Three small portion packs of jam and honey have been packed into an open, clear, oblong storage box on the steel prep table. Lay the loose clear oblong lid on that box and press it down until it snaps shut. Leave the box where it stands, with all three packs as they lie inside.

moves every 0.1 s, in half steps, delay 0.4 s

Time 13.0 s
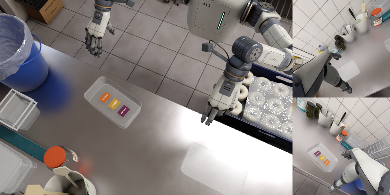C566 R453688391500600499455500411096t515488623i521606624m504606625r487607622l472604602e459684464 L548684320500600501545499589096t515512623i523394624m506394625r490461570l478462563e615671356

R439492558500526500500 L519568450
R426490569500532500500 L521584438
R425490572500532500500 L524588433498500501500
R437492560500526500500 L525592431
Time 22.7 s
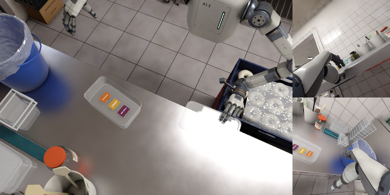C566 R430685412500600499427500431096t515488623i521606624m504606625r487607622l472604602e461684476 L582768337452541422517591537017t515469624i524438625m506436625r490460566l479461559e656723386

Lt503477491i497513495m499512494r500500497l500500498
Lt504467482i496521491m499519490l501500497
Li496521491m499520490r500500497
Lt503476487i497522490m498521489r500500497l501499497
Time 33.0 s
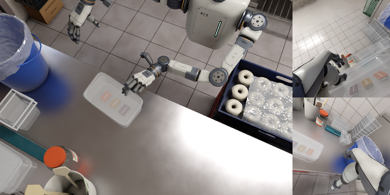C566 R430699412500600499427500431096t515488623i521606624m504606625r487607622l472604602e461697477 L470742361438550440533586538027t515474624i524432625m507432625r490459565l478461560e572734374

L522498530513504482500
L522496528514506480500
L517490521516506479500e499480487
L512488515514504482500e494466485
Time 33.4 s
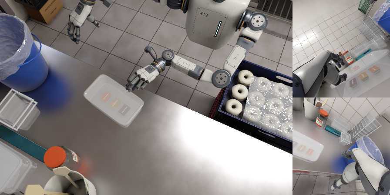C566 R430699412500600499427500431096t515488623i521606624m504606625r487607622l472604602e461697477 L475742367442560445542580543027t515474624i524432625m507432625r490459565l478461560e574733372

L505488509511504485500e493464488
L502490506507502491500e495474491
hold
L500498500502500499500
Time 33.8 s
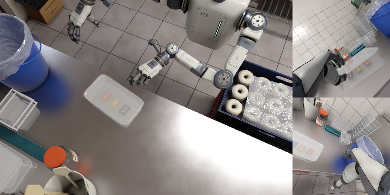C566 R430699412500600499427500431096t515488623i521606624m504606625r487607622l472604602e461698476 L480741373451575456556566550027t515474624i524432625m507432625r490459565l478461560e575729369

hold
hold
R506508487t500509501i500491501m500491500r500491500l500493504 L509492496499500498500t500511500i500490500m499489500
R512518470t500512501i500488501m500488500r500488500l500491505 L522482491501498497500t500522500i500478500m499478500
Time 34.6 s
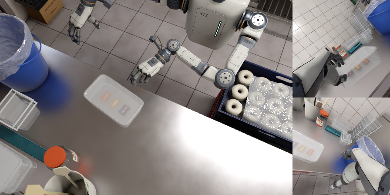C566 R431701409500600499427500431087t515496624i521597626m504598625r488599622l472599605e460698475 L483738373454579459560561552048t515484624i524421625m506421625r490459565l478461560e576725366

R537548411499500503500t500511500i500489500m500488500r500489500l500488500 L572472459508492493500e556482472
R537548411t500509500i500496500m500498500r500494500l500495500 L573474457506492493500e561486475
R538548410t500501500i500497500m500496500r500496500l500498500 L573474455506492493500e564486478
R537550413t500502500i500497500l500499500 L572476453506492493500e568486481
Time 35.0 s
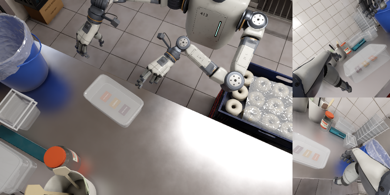C566 R437709394500600500427500431060t515509624i521584625m504585625r488585622l473588609e459699469 L494730368459583461559556558096t515511623i523395624m506394625r490459565l478461560e581722362

R533552423t501515497i500489499m500493499 L573478455506494493500e568486487
R527552436t500501500i500499500m500499500 L573476457506494493500e571486490
R520554452i500503500 L570476458506494493500e566482494
R515558462m500501500 L564480460507494495500e559484499
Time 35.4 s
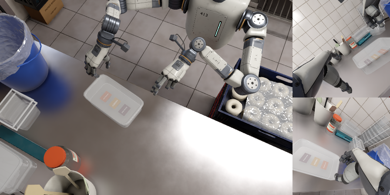C566 R446720375500600499427499431044t515517625i521576625m504578625r488577622l472578609e459702455 L511725358465586463558551564096t515512623i523394624m506394625r490459565l478461560e595718357

R510558470 L548484469505494496500e545488500
R510552475 L531490480503496497500
R508540482 L515494490
R506526487
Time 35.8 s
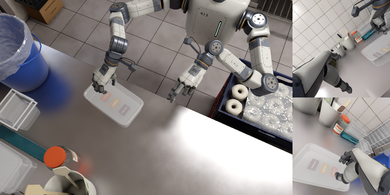C566 R451732362500600499427499432039t515520624i521574625m504575625r488576622l472578609e462706444 L527720349471589466557545569096t515512623i523394624m506393625r490459565l478461560e610715354

R502512495 L500500500
R500502500501500502500
R500500500
hold
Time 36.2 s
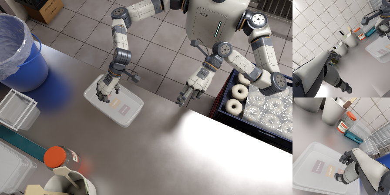C566 R453742357500600499427499432041t515519625i521575625m504575625r488576622l472578609e463710440 L533718345473591467557542571096t515512623i523394624m506393625r490459565l478461560e618713354

hold
R500504500
R500508500
R500512500
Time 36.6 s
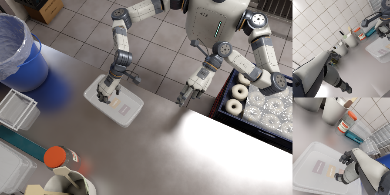C566 R453743356499600500427499432041t515519625i521575625m504575625r488576622l472578609e464711440 L533718345473591467556542571096t515512623i523394624m506393625r490459565l478461560e618713354

R501512502
R501512502
R500514500
R498518501
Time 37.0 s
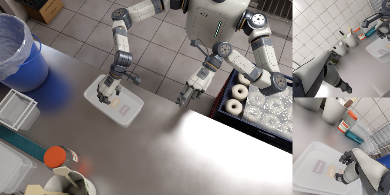C566 R453744356499600500427499432041t515519625i521575625m504575625r488576622l472578609e464711440 L533718345473591467556542571096t515512623i523394624m506393625r490459565l478461560e618713354

R500524500
R501528502
R501532502
R499536503
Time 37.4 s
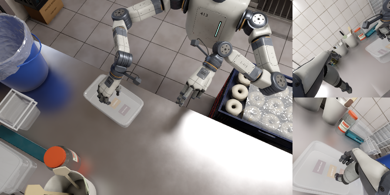C566 R453745356499600499427499432042t515518624i521575625m504575625r488576622l472578609e464712440 L533718345473590467556543571096t515512623i523394624m506393625r490459565l478461560e618713354

R499540503
R498502501502500499500
Rt502500501i500501500
R497504499
hold
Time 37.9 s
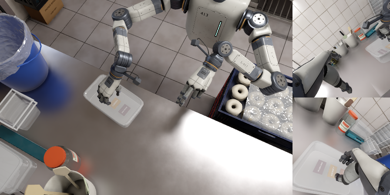C566 R453745356500600498427499431041t514519624i521575625m504575625r488576622l472578609e464712440 L533718345473590467556543571096t515512623i523394624m506393625r490459565l478461560e618713354

hold
Rt500499500
R501500502501502502500
R501490502
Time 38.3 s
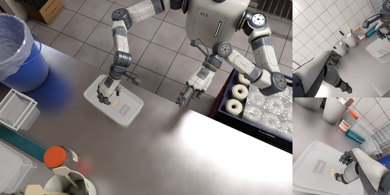C566 R453745356500600499427500431041t515519625i521575625m504575625r488576622l472578609e464712440 L533718345473591467556542571096t515512623i523394624m506393625r490459565l478461560e618713354

R501472502t500487499i500510500m500511500r500510500l500510500
R501452502t500477500i500522501m500521501r500518500l500518498
R502440506t500472498i500528499m500528500r500526500l500522494
R506432517m500521499r500521499
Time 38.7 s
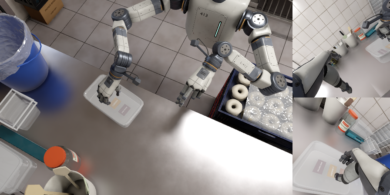C566 R453744356499600500427499432042t515519625i521576625m504575625r488576622l472578609e464711440 L533718345473591467556542571096t515512623i523394624m506393625r490459565l478461560e618713354

R510426531m500511499r500512499l500509495
R512426543
R515426550t500499500
R515428550
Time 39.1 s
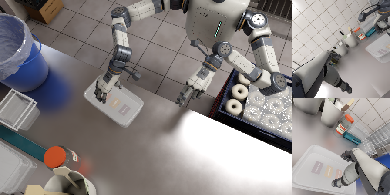C566 R454734357499600499427499432093t515494624i521602625m504600626r487599622l472599605e463708439 L533718345473591467556542571096t515512623i523394624m506393625r490459565l478461560e618713354

R512440543
R510456531
R505474518
R503490507
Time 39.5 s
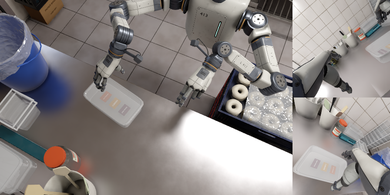C566 R456718367499600499427498432096t515488623i521606624m504606625r487606621l473602603e462702443 L533718345473591467556542571096t515512623i523394624m506393625r490459565l478461560e618713354

R501498502
hold
hold
hold
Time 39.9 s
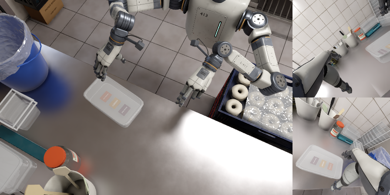C566 R458709373499600499427499432096t515488623i521606624m504606625r487606621l473602603e461698446 L533718345473591467556542571096t515512623i523394624m506393625r490459565l478461560e618713354

hold
hold
hold
hold
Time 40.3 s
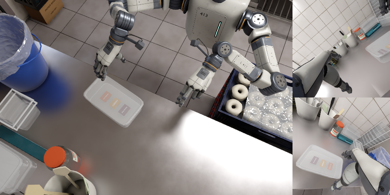C566 R458709373499600499427499432096t515488623i521606624m504606625r487606621l473602603e461697446 L533718345473591467556542571096t515512623i523394624m506393625r490459565l478461560e618713354

hold
hold
hold
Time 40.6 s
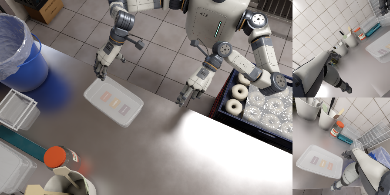C566 R458709373499600500427499432096t515488623i521606624m504606625r487606621l473602603e461697446 L533718345473591467556542571096t515512623i523394624m506393625r490459565l478461560e618713354

hold
hold
hold
hold
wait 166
done
